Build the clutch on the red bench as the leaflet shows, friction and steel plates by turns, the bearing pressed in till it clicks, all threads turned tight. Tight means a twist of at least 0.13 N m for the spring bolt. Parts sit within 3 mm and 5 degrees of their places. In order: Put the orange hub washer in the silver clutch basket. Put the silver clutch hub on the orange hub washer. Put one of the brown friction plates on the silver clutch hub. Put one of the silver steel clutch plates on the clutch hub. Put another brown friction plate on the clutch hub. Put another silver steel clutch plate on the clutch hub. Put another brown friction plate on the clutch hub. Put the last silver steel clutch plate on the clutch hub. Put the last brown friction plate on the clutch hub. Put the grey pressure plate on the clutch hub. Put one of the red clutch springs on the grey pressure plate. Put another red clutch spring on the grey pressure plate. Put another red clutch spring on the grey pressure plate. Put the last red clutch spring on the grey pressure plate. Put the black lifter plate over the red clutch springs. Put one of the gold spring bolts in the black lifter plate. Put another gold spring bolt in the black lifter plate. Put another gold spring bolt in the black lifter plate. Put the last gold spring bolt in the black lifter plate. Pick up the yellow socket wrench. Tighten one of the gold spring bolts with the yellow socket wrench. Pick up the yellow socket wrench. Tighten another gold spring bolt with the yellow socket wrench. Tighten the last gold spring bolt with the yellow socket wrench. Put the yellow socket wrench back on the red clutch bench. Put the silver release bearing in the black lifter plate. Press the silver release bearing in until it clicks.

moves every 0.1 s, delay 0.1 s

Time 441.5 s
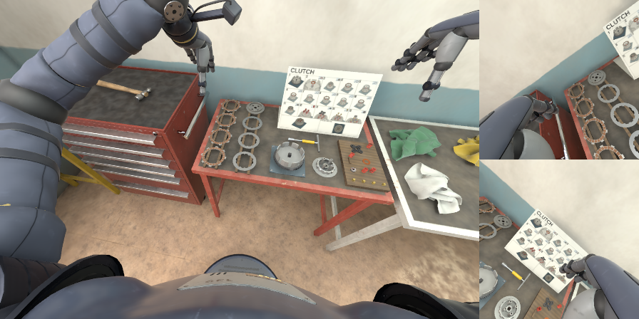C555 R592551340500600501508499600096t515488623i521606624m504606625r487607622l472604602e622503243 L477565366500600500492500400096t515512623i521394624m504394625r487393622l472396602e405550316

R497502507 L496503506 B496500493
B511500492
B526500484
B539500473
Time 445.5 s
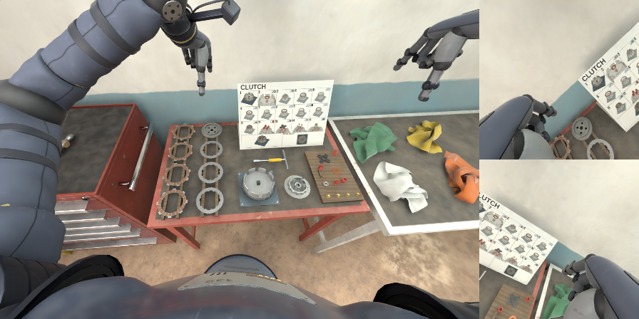C555 R592551340500600500508500600071t515488623i515605624m506543575r490540567l478539562e623502242 L476566365500600500492500400071t515512623i515396624m506456574r490460566l479461560e405550314

R506501499500502500500
R512502498500504501500
R519503497501506501500
R526505495501508501500
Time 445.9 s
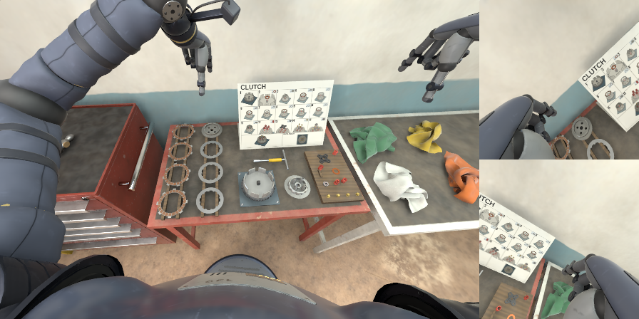C555 R597552340499600501513500599071t515488623i515605624m506543575r490540566l479539560e624504240 L476566365500600500492500400071t515512623i515396624m506456574r490460566l479461560e405550314

R531508493501510502500e507509486
R536511491501512502500e507510485
R540514490501514503500e509514484
R542518488500515503500e511518484
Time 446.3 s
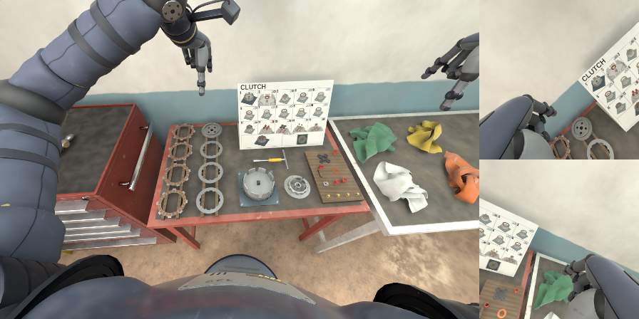C555 R614558336495600503533499594071t515488623i515605624m506543575r490540566l479539560e628510234 L476566365500600500492500400071t515512623i515396624m506456574r490460566l479461560e405550314

R543523487500515504500e511522484
R541529486500515504500
R539534485499516505500
R534539486499516505500e511530489
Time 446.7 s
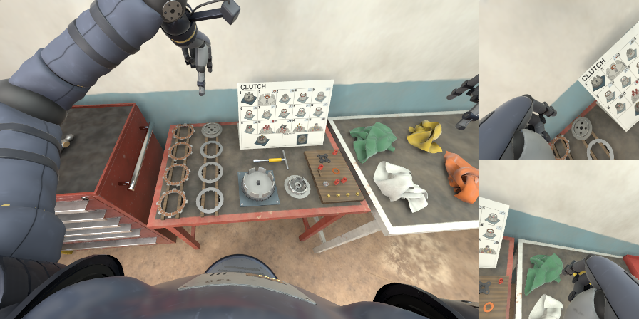C555 R629568331489599504551502586071t515488623i515605624m506543575r490540566l479539560e633520227 L476565365500600500492500400071t515512623i515396624m506456574r490460566l479461560e405550314

R529544487498515506500e511534492
R522549489497513506500e510536496
R515552492497512505500e509538500
R506554497497510505500e507536506
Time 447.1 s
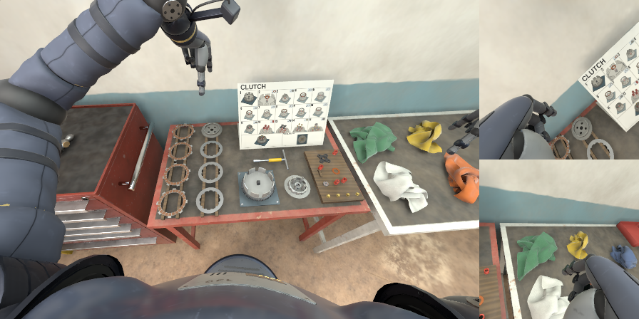C555 R639589326481598504567510574071t515488623i515605624m506543575r490540566l479539560e637536225 L476565365500600500492500400071t515512623i515396624m506456574r490460566l479461560e405550314

R498554501496508504500e506536510
R491553504496507503500e505536514
R484550509497505502500e502534518
R479548511497503501500e501533521
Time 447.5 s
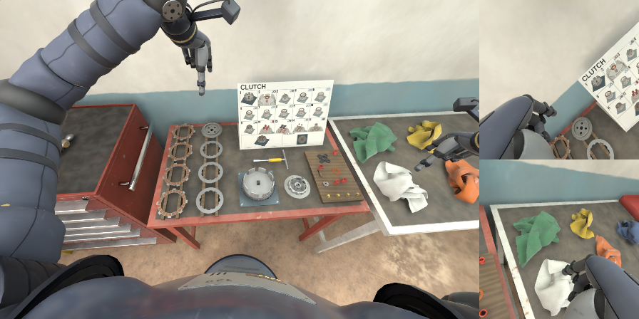C555 R636612328475597501573517566071t515488623i515605624m506543575r490540566l479539560e639550231 L476565365500600500492500400071t515512623i515396624m506456574r490460566l479461560e405550314

R476543514497501500500e499530525
R473536517497499498500e498521528
R471531518498498497500e496516531
R471526518499498496500e495512530
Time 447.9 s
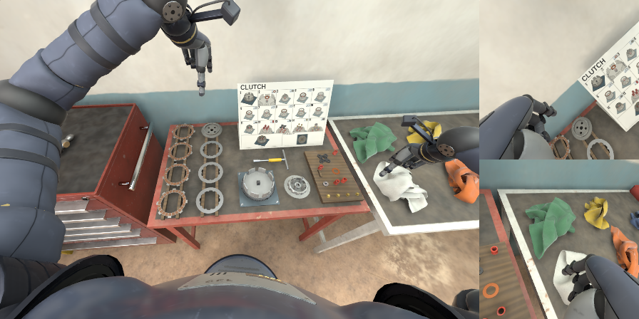C555 R625628335477597497573519566071t515488623i515605624m506543575r490540566l479539560e638560242 L476565365500600500492500400071t515512623i515396624m506456574r490460566l479461560e405550314

R472523518499497495500e494511529
R474517518500496494500e493508529
R476513517501496493500e493504527
R479509516502496493500e493501525
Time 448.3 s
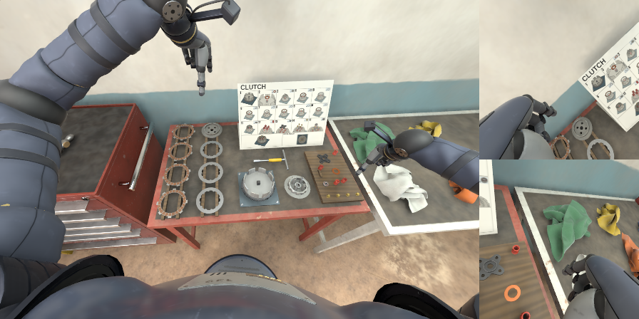C555 R614636342486599496571513569071t515488623i515605624m506543575r490540566l479539560e635564255 L476566365500600500492500400071t515512623i515396624m506456574r490460566l479461560e405550314

R481506515502496493500e493499523
R484504514502496494500e493498521
R488502512502496494500e494497517
R491501510502497495500e494498515
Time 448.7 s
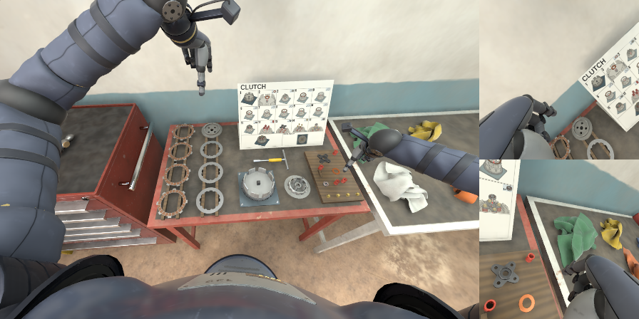C555 R607638348495600499567504574071t515488623i515605624m506543575r490540566l479539560e632563264 L476565365500600500492500400071t515512623i515396624m506456574r490460566l479461560e405550314

R493500508502498496500e495498512
R494499506501498497500e496497510
R496499503501499498500e498496506
Re499500502
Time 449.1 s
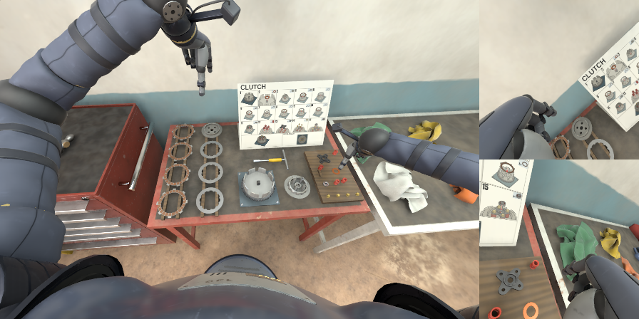C555 R605638351500600500566500576071t515488623i515605624m506543575r490540566l479539560e630562268 L476566365500600500492500400071t515512623i515396624m506456574r490460566l479461560e405550314

R499500500
hold
hold
hold
R500511500t500508501i500487501 L495510494t500492501i500508501
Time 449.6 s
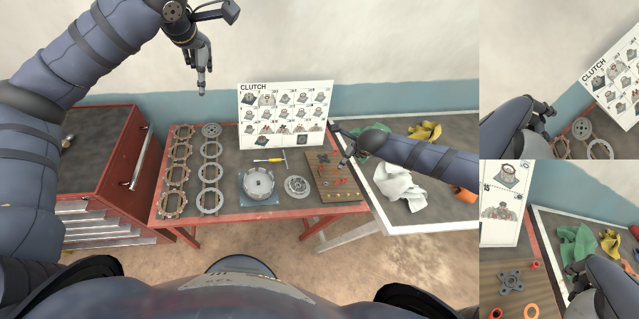C555 R605638351500600501566499576071t515488623i515605624m506543575r490540566l479539560e630562268 L476566365500600500492500400071t515512623i515396624m506456574r490460566l479461560e405550314

R500521500500499499500t500512501i500484500 L491521487500499500500t500488501i500512501
R500520500t500513501i500486496 L486532481500498500500t500487501i500511500
R500512500t500511497i500487485 L483539477500498500500t500489497i500506498
R499508499t500511491i501488484 L482542475500498500500t500489491i500509488
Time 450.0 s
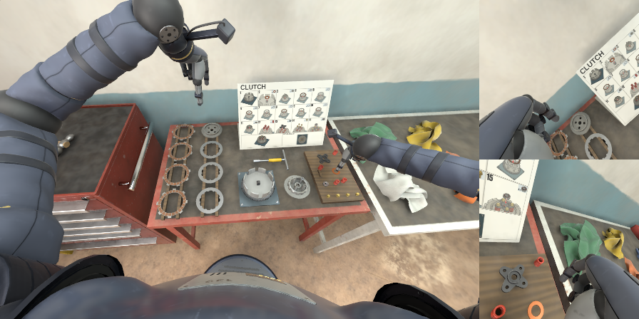C555 R605645351501600501565499576049t515501624i515587622m506543575r490540566l479539560e629566269 L472576359500600500494500400051t515499624i515409626m506456574r490460566l479461560e397558309

R500507499t500513483i501491488 L482543474500498500500t500487483i500512482
R501508500i501497496 L482544475500498500500i501510485
R501508500t499504497i500497499l500500499 L482544476499498500500t501489491i501509493e477516475
R500508500t500510500i501489497m500500497r500501498l500500498 L482545478499498500500t501490497i501509499e478513474
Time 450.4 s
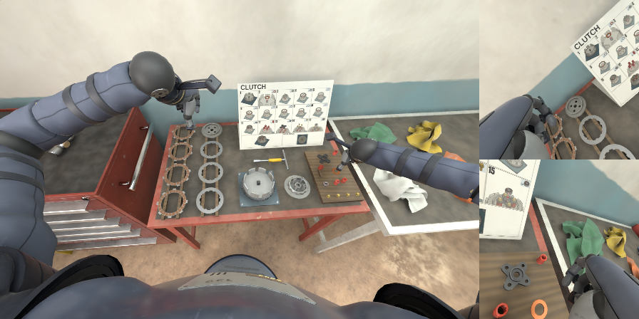C555 R605648351501600501565499576029t516515608i516576607m506543575r490540566l479539560e629567270 L464595349500600501497501400030t516484608i516423608m506456574r490460566l479461560e387566299

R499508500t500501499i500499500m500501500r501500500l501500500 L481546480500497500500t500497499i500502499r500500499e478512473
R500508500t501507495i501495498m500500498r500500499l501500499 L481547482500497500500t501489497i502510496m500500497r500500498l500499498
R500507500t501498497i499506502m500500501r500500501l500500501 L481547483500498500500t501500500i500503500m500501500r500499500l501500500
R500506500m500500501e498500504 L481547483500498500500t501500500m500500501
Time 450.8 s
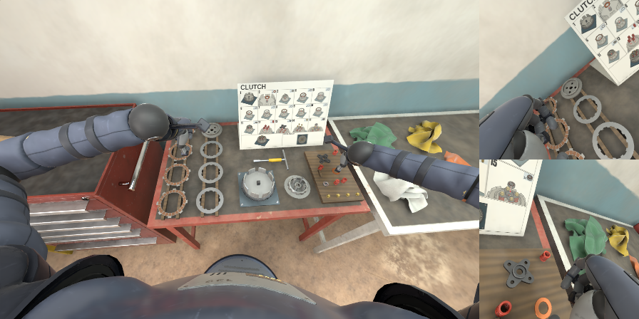C555 R605652351501600501565499576020t516521607i517570606m506544573r490540565l479539559e628568270 L456614340500600500501500400014t517474606i518433606m506456573r490460565l478461559e379571288

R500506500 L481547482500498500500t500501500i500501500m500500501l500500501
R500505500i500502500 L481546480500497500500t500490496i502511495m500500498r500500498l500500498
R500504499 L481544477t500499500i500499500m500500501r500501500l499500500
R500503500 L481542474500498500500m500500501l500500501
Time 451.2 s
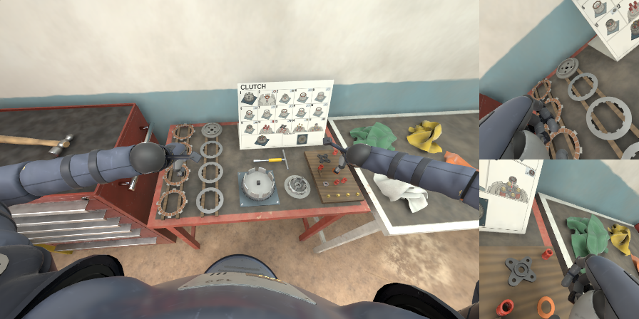C555 R605654351501600501565499576026t517519607i516575608m506544574r490540566l478539560e627569271 L448634332500600500504500400007t517470604i518439605m506457573r490460565l479461559e373575276

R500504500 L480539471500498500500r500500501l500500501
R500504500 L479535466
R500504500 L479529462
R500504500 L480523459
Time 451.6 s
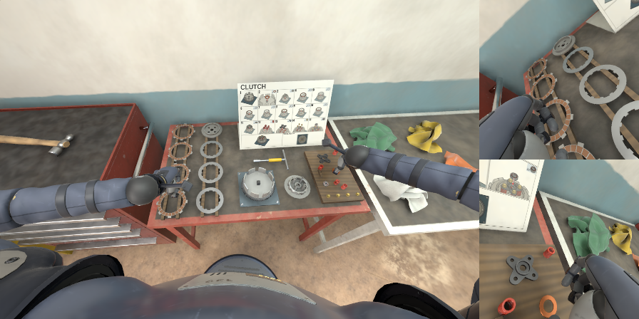C555 R605656351501600501565499576026t517519607i516576608m506544574r490540566l478539560e627569272 L440650319500600500506500400015t517474606i517432607m506457574r490460566l478461560e369574265

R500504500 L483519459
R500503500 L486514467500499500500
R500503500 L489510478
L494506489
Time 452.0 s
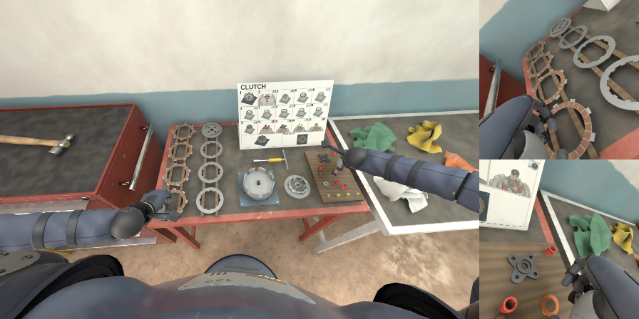C555 R605657351501600501565499576026t517519607i516576608m506544574r490540566l478539560e627570272 L433657304500600501507501400015t517474606i517432607m506457574r490460566l478461560e366570258

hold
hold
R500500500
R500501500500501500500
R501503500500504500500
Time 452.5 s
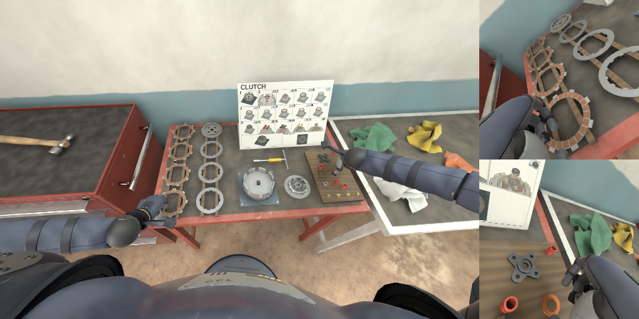C555 R605658351501600501565499576026t517519607i516576608m506544574r490540566l478539560e626570272 L432659302500600500507500400015t517474606i517432607m506457574r490460566l478461560e366570258

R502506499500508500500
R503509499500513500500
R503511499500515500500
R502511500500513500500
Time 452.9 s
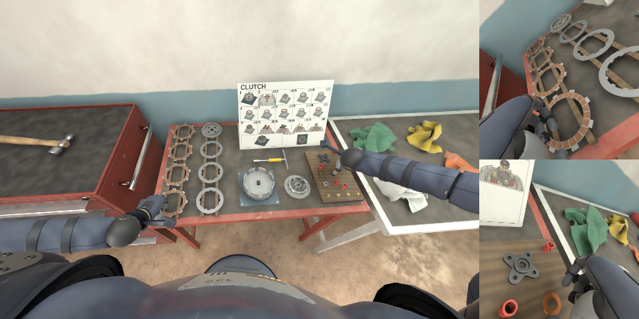C555 R606661351501600501575499566026t517519607i516576608m506544574r490540566l478539560e624574275 L432659302500600500507500400015t517474606i517432607m506457574r490460566l478461560e366570258

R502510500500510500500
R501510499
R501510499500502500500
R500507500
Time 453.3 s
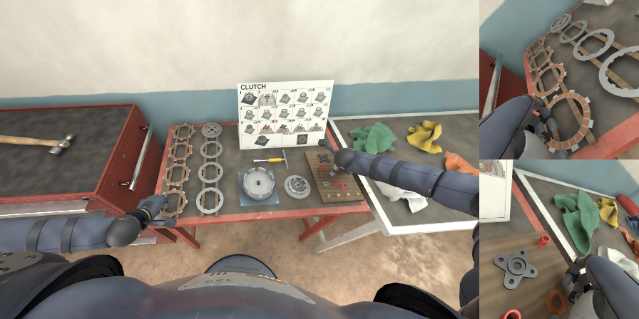C555 R607665351501600500582499557026t517519607i516576608m506544574r490540566l478539560e622577277 L432659302500600500507500400015t517474606i517432607m506457574r490460566l478461560e366570258

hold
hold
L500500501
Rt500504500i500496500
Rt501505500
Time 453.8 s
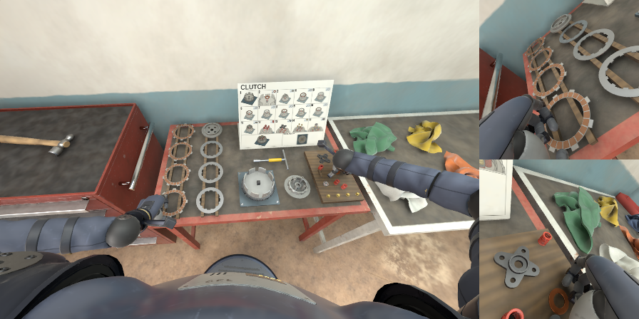C555 R607666351501600501583499556025t516519606i516575607m506544574r490540566l478539560e622577277 L432659302500600500507500400015t517474606i517432607m506457574r490460566l478461560e366570258

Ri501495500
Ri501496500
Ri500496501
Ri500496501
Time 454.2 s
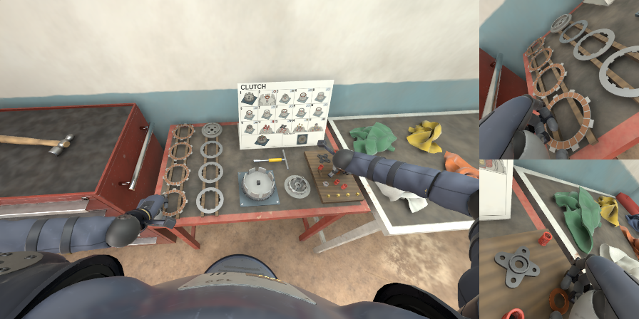C555 R607666351501600501583499556018t517523606i517569607m506544574r490540566l478539560e622577277 L432659302500600500507500400015t517474606i517432607m506457574r490460566l478461560e366570258

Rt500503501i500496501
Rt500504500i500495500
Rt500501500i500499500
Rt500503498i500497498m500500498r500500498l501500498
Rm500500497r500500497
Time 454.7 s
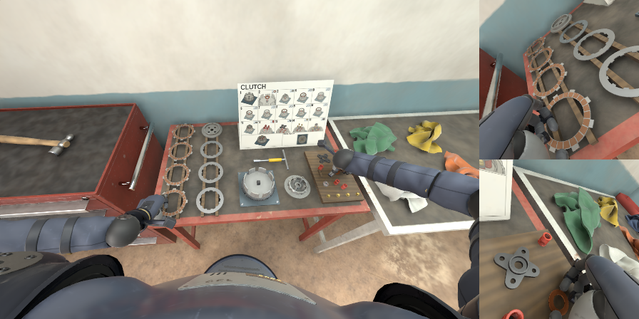C555 R607666351501600501583499556017t517524606i517568607m506544573r490540565l479539559e622577277 L432659302500600500507500400015t517474606i517432607m506457574r490460566l478461560e366570258

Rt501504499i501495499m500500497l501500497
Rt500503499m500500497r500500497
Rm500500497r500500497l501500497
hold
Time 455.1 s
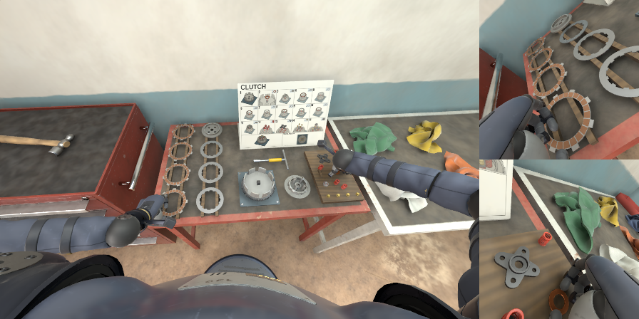C555 R607666351501600501583499556016t517524607i517568608m506544570r490540562l479539556e621577277 L432659302500600500507500400015t517474606i517432607m506457574r490460566l478461560e366570258

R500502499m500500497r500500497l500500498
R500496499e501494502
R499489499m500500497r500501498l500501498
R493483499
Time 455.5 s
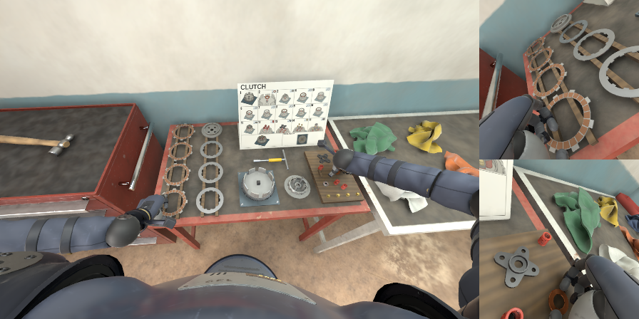C555 R606664351501600501583499556016t517524607i517568608m506544566r490540559l479539554e622575277 L432659302500600500507500400015t517474606i517432607m506457574r490460566l478461560e365570258

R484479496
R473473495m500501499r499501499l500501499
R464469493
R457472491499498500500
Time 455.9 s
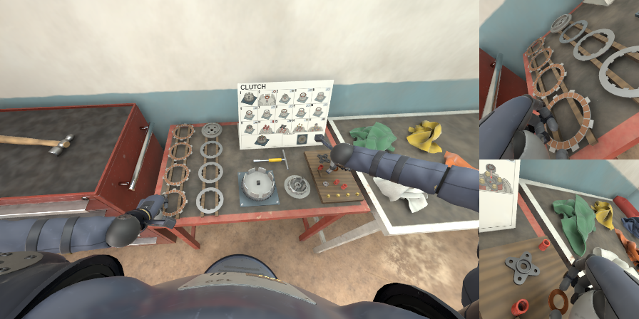C555 R596653349501600501583499556017t517524607i517568608m506545565r490541558l479541552e622572278 L432659302500600500507500400015t517474606i517432607m506457574r490460566l478461560e365570258

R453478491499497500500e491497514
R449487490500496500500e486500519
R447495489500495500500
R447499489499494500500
